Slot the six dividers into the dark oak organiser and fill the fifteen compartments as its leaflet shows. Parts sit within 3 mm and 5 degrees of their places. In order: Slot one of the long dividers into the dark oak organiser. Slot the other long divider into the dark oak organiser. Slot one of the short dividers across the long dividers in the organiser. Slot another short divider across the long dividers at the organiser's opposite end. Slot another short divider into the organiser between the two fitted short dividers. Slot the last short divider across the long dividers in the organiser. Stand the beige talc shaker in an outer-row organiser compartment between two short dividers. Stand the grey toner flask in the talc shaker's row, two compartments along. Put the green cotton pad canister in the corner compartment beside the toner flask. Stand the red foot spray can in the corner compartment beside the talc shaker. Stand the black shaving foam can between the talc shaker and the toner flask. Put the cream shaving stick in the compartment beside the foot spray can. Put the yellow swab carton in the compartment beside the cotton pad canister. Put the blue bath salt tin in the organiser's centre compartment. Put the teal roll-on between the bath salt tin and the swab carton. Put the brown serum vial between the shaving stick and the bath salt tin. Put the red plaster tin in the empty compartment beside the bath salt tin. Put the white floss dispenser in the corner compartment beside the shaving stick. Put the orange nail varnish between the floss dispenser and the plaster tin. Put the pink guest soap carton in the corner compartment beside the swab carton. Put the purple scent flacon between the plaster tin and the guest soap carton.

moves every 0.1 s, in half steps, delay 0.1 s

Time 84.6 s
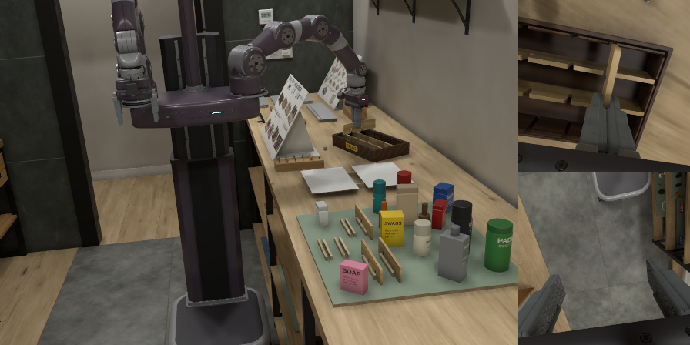C520 R404598652500600501600500510094e394493701 L591652795500600500457500590005e548549764

L499512496502500500500
L499522496
L499528496
L498530498
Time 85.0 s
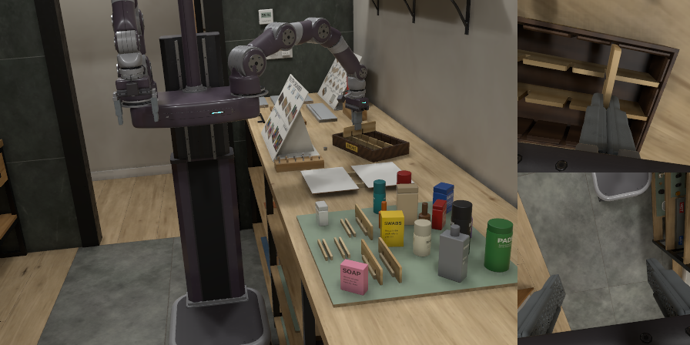C520 R404598652500600501600500510094e394493701 L592657794500600501457500590005e549553764

L498530500
L498530500
L498528498
L498522498
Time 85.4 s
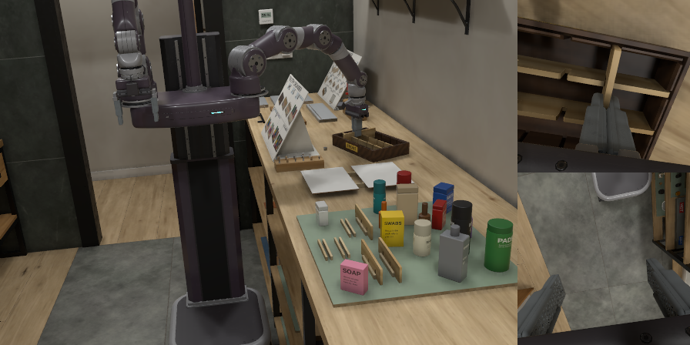C520 R404598652500600501600500510094e394493701 L592663795500600501457500590005e550558765

L498516498
L500508498
hold
L498500498
